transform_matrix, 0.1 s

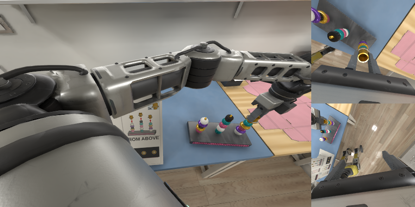R 346 -312 523, 0 0 -100, 0 -100 0, 110. L 548 -47 159, 0 0 -100, 89 -46 0, 28. Base. Head 44 48. Camera 97 55 515, 48 47 -74, 70 -72 0
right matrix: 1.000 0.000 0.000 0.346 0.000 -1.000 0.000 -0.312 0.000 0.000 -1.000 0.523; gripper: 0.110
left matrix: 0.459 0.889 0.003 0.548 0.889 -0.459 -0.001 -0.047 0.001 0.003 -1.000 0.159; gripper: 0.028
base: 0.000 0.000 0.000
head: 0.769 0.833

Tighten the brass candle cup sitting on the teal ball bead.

right matrix: 1.000 -0.001 0.001 0.346 -0.001 -1.000 0.000 -0.312 0.001 0.000 -1.000 0.523
left matrix: 0.797 0.605 -0.002 0.548 0.605 -0.797 0.006 -0.047 0.002 -0.006 -1.000 0.159; gripper: 0.018
head: 0.767 0.832
